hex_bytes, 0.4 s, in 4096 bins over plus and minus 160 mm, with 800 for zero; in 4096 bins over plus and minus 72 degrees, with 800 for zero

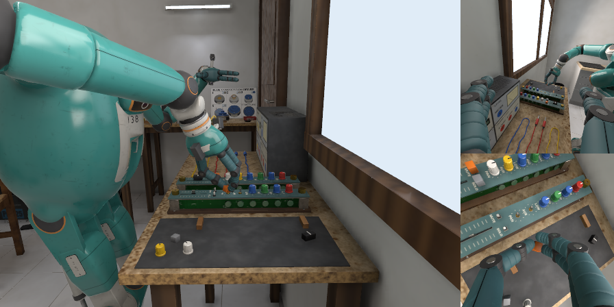R -12 220 593, 36 89 28, 88 -22 -43, 4, tips 0 -13 145, 12 6 146, -12 12 147. L -48 -25 1102, 28 7 -96, -96 -4 -28, 126, tips 0 75 145, 12 -74 147, -12 -74 147. Base. Camera 314, 0 25 97, 100 2 0

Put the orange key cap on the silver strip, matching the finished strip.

9E162586996998D51FFFF800800800800800800800800800800800800800800800000800800800800800800800800800800800800
